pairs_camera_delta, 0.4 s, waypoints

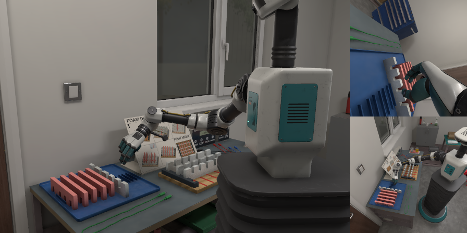R -223 197 1286, -52 85 9, -20 -2 -98, 24, tips 15 27 125, 24 66 125, 7 66 125, -10 40 67, -21 39 59. Base. Camera 568, 1 -98 -19

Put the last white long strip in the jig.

position x=-94 y=+31 z=+9 rotation rx=-1.5 ry=+28.2 rz=+6.6 grip=-1 thumb thumb_x=-1 thumb_y=+1 thumb_z=+0 index index_x=+0 index_y=+0 index_z=+1 ring ring_x=+0 ring_y=+0 ring_z=+0 little little_x=+0 little_y=+0 little_z=+0 | base forward=+0 left=+0 turn_left=+0.0
